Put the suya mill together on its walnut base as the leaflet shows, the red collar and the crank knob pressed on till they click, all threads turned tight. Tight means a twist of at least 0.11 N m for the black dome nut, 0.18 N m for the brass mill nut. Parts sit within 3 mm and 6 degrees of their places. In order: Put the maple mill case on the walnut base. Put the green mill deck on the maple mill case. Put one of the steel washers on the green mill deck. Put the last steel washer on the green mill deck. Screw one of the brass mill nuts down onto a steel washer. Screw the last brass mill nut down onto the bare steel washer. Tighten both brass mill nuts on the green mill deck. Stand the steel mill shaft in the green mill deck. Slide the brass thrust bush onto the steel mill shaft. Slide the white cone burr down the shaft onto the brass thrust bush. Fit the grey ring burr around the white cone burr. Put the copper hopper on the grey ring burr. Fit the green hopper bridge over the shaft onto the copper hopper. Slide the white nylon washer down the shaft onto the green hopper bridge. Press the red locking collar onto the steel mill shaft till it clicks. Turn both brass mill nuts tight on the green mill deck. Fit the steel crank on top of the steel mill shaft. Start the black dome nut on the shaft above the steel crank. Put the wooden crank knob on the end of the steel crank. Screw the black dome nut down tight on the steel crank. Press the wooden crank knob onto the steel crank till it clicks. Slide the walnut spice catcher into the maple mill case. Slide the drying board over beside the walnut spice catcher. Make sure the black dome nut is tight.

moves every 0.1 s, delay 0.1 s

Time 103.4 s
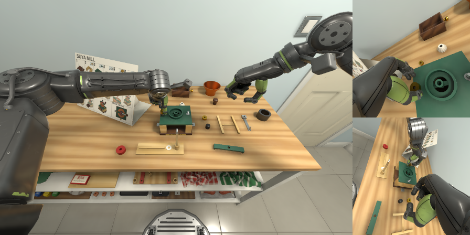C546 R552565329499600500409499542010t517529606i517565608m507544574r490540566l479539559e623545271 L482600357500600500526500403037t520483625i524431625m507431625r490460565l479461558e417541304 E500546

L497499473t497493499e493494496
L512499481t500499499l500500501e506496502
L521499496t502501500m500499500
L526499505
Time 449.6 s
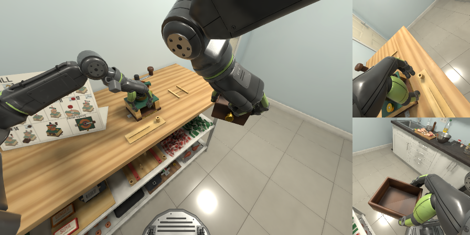C546 R538554311515591538592501461084t515498624i523597625m506597625r490543556l478542551e549477249 L466588347500600500422500438040t515481624i523426625m506425625r490460566l479461559e390555287 E500546

L521525519501491500500
L515524514501494500500
L510525509
L506522504
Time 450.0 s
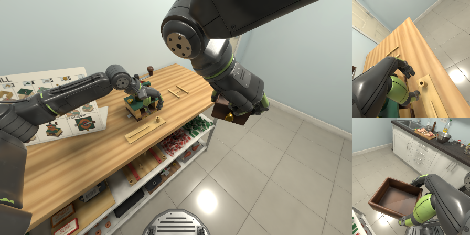C546 R538554311515591538592501461084t515498624i523597625m506597625r490543556l478542551e548477249 L474601357500600500430500429040t515481624i523425625m506425625r490460566l479461559e398559294 E500546

L502517500
L501508499
hold
hold
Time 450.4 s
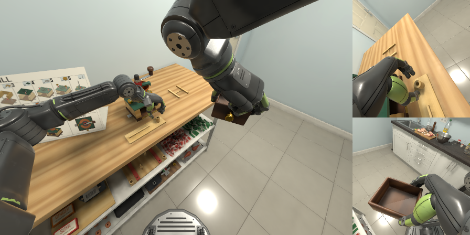C546 R538554311515591538592501461084t515498624i523597625m506597625r490543556l478542551e549477249 L476609358500600500430500429040t515481624i523425625m506425625r490460566l479461559e399563294 E500546

L501499499
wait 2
L502509500
L503518500t500496500i500504500m500504500
L502519499i500502500m500502500
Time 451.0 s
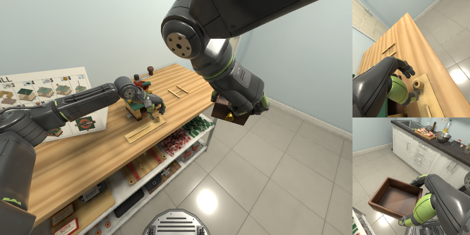C546 R538554311515591538592501461084t515498624i523597625m506597625r490543556l478542551e548477249 L476612358500600500430500429040t515481624i523426625m506426625r490460566l479461559e400563295 E500546

L501514499i500503500m500503500
L501507499t500497500
L501501499t500501500i501500500m500499500
Lt500496500i500502500m500502500r500500499
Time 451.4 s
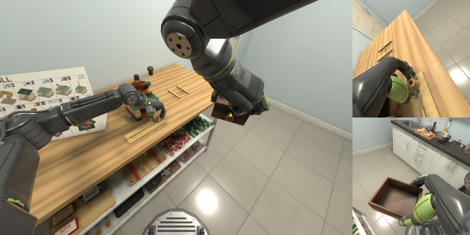C546 R538554311515591538592501461084t515498624i523597625m506597625r490543556l478542551e548477249 L476617358500600500430500429032t515476624i523429625m506429625r490460566l479461559e400567294 E500546

Rt502523500i500486501 Li500505500m500505500r499500500
Lt500496500
Lt500496500i500505500m500505500r500500501
Lt500496500i500505500m500505500
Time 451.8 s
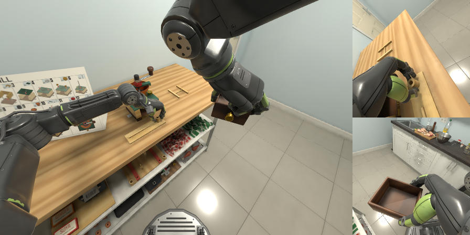C546 R538554311515591538592501461084t515498624i524596625m506597625r490543556l478542551e548477249 L476617358500600500430500429024t515473624i524434625m506433625r490460566l479461559e400567294 E500546

Lt500496500i500505500m500505500
Lt500496500i500505500m500505500
Lt500501500i500505500m499500500
Li500506500m500499500
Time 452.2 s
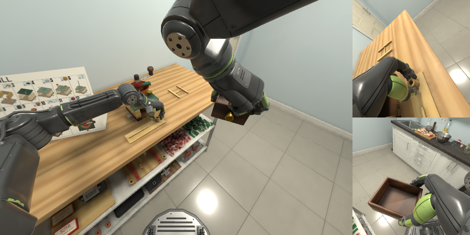C546 R538554311515591538592501461084t515498624i524596625m506597625r490543556l478542551e548477249 L476617358500600501430500429016t515470625i524439626m506438626r490460566l479461559e400567294 E500546

Lt500495499i500501499m500502499r500500499
Lt501489497i499502498m500505498r500500497l500499498
Lt501490498i499500499m500504499l501500497
Lt501494498i499502499r500500497l501500497
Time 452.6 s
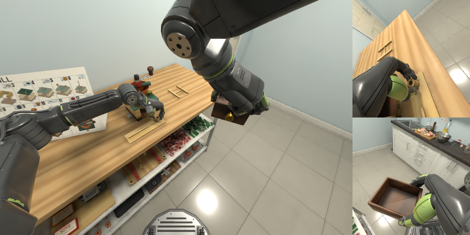C546 R538554311515591538592501461084t515498624i524596625m506597625r490543556l478542551e548477249 L476617358500600500430500429014t515469624i524440625m506438625r490460564l479461558e400567294 E500546

L500498498t500493499m500504499r500500497l500500498
L498498497t500492498i499504499m500505498r500500497l500500498
L498499497r500500497l500500498
L499499497500500499500t501492498r500500497l501499498
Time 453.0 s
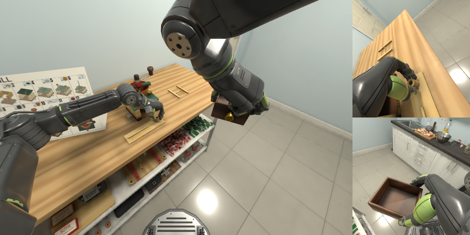C546 R538554311515591538592501461084t515498624i524596625m506597625r490543556l478542551e548477249 L475617358500600501430500428014t515468624i523440625m506438625r490460561l479461555e399567294 E500546

Ll501499498
Lt501491498r500499498l500499498
Li500504499
Lr500499498l500499499
Lr500499499l500499499
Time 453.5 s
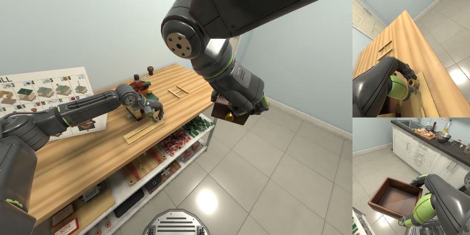C546 R538554311515591538592501461084t515498624i524596625m506597625r490543556l478542551e548477249 L475617358501600500430501429014t515468625i524440625m506438625r490459557l479459552e399567293 E500546

L502499499t500491497m499505498l500499499
Lt500490497r499499499
Lm500506498r499499499
Lt501490497r499499499
Lr500499499
L500498498
L494498493t501489497i499505498r500499500
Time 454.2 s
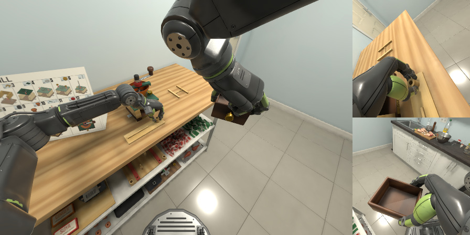C546 R538554311515591538592501461084t515498624i524596625m506597625r490543556l478542551e548477249 L476617358501600500430501429014t515468624i524440625m507438625r490458556l478458551e399567294 E500546

L488499488
L484499485e485496488
L483498484
L483498485
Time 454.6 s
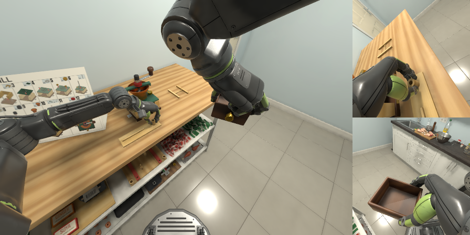C546 R538554311515591538592501461084t515498624i524596625m506597625r490543556l478542551e548477249 L470617353501600501430501429013t515468624i524441625m507438625r490457556l478458551e394566290 E500546

L484500485
L488499487
L491498491
L496498495
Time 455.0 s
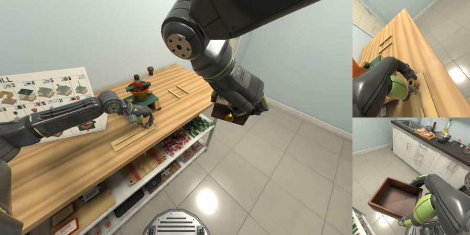C546 R538554311515591538592501461084t515498624i524596625m506597625r490543556l478542551e549477249 L464617347501600501430501429013t515468624i524441625m507438625r490457556l478458551e388566283 E500546

hold
L501499499
hold
Lt501492498i499503499m499505498
Lt500497499i500501499m500502499
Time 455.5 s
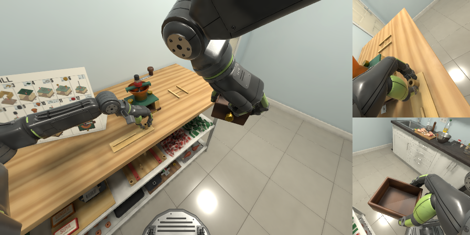C546 R538554311515591538592501461084t515498624i524596625m506597625r490543556l478542551e549477249 L463617346501600500430501429014t515468624i524441625m507438625r490457556l478458551e386566282 E500546

Lt500501500i500499500m500499500
Lt500503500i500497500m500497500
Lt500505500i500495500m500495500
Lt500509500i500490500m500491500r500502503l501502502
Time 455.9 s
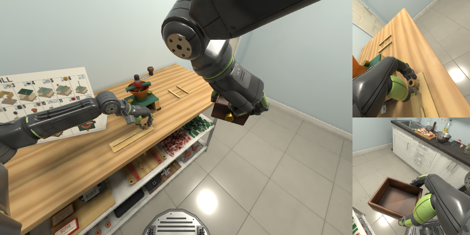C546 R538554311515591538592501461084t515498624i524596625m506597625r490543556l478542551e549477249 L463617346501600500430501429018t515471624i524438625m506436625r490457556l478458551e386566282 E500546

Lt500507500m500493500r500502506l500501503
Lt500503500r500502506l500502506
Lr500500502
Lr500500502l500500503
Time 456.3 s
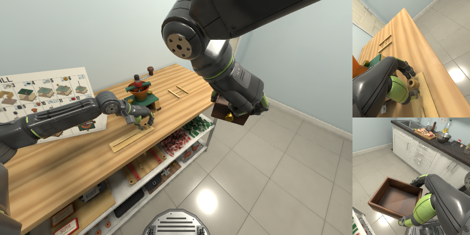C546 R538554311515591538592501461084t515498624i524596625m506597625r490543556l478542551e549477249 L463617346501600500430501429034t515478624i524429625m506428625r490460562l478460556e386566282 E500546

Lr500500502l501500502
hold
Lr500500502
Lr500500502l500500501
hold
R499500500500499500500 L501496499
R491508506500494500500 L498484497
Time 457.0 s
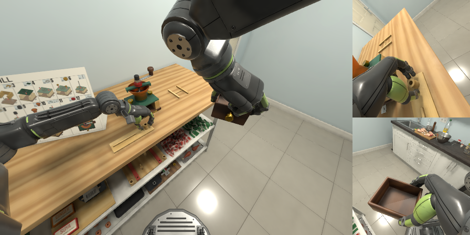C546 R538554311515591538592501461084t515498624i524596625m506597625r490543556l478542551e549477249 L463617346501600500430501429034t515477624i524429625m506428625r490460565l479461559e386566282 E500546

R481517513500489500500 L494471494
R473523518501485500500e486509524 L487465487500497500500
R468526521501483500500e486512528 L480465480500494500500
R467527522500482500500e486515530 L475464476500493500500
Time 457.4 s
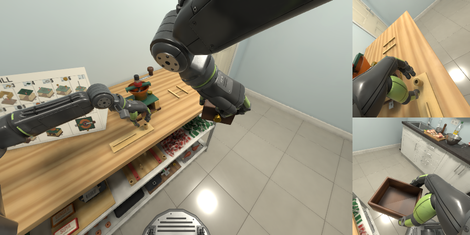C546 R530561317510591540597501475084t515498624i524596625m506597625r490543556l478542551e544480256 L459607344501600501431501427034t515477624i524429625m506428625r490459566l478461559e383562279 E500546

R467528522500481500500e487517531 L474463475500493500500
R468528522501481500500e488519532 L474463475499493500500
R468528523501482500500e491522534 L475463475499493501500
R468528524500482500500e495527538 L475463475499493501500
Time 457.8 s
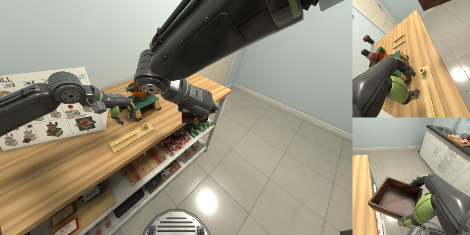C546 R514574327499591541600500503084t515498624i524596625m506597625r490543556l478542551e539487270 L448591333501600501440501420034t515477624i524429625m506428625r490459566l478461559e375555266 E500546

R467528523500481500500e499531541 L474462475499493500500
R467528523501481500500e501536540 L473462475500494500500
R468527523501481500500e501540538 L474463475500494500500
R468527523501482500500e501543535 L476466476499494500500
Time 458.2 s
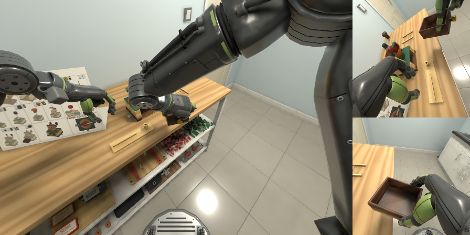C546 R499587337488592538595500530084t515498624i524596625m506597625r490543556l478542551e537500287 L436576322500600501448501414034t515477624i524429625m506428625r490459566l478461559e370551253 E500546

R469526523501482500500e501544531 L479468478499495500500
R476521518501483500500e503536523 L482473482499496500500
R484516513501486500500e505528516 L485477485500496500500
R488516511501492501500e502530515 L489482487500496500500
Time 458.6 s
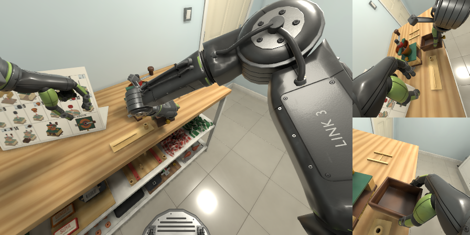C546 R485598346479592534584499555084t515498624i524596625m506597625r490543556l478542551e538518300 L426563313501600501456501410034t515477624i524429625m506428625r490459566l478461559e369550244 E500546

R489521510e497536514 L491486489
R491520508e496534511 L495491494
R495517505t503523500i498487501e496529508
R499508502
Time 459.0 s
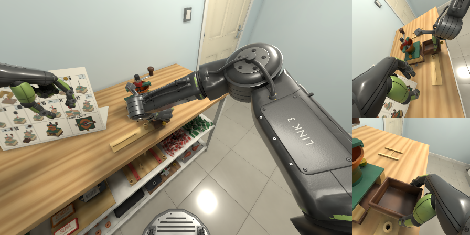C546 R479607351476592532580500560084t515498624i524596625m506597625r490543556l478542551e538532306 L422557309501600501459501409034t515477624i524429625m506428625r490459566l478461559e368549241 E500546

L502499499500499501500
hold
Rt500523500i499486501 L502499499500500500500
hold
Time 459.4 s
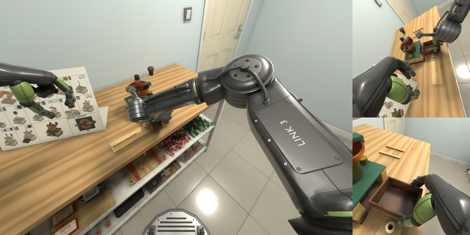C546 R478610352476591533580500560084t517498624i523597625m506597625r490543556l478542551e538536307 L422557309500600501460501408034t515477624i524429625m506428625r490459566l478461559e368549241 E500546

hold
R501499500
R502498500 L501499499
hold
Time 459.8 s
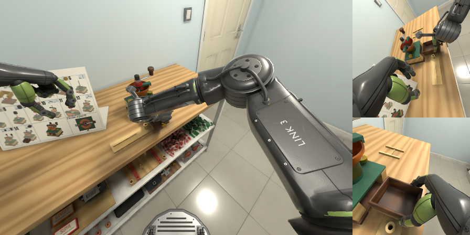C546 R479610352476591533580500560083t516498624i523597625m506597625r490543556l478542551e538536307 L422557309501600500459501409034t515477624i524429625m506428625r490459566l478461559e368549241 E500546

Rt499523500
hold
R501499499
R500499500501500500500
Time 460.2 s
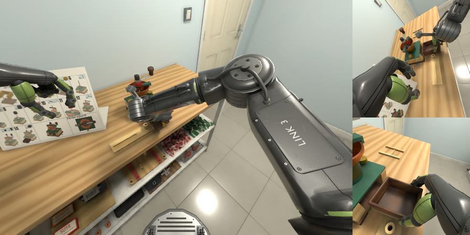C546 R479610352476591533580500560083t515498624i523597625m506597625r490543556l478542551e538536307 L422557309500600501459501409034t515477624i524429625m506428625r490459566l478461559e368549241 E500546

R498499501
R497499501502500500500e496508501
R496499501503500501500
R497500502
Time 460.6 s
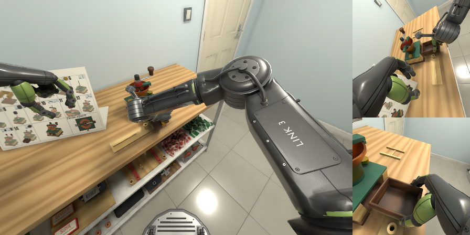C546 R478610353476591534580498560083t515498624i523597625m506597625r490543556l478542551e538537307 L422557309501600501459501409034t515477624i524429625m506428625r490459566l478461559e368549241 E500546

R497499503
R497499503e497508501
R497499502e498509501
R499500500e499508501
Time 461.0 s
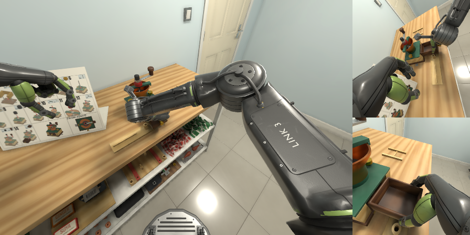C546 R476610355475590535580498560083t515498624i523597625m506597625r490543556l478542551e537540307 L422557309501600501459501409034t515477624i524429625m506428625r490459566l478461559e368549241 E500546

R499499498e499507501
R500498498501500500500e500509502
R500499499501499500500e500509502
R500499501500498500500e501506501
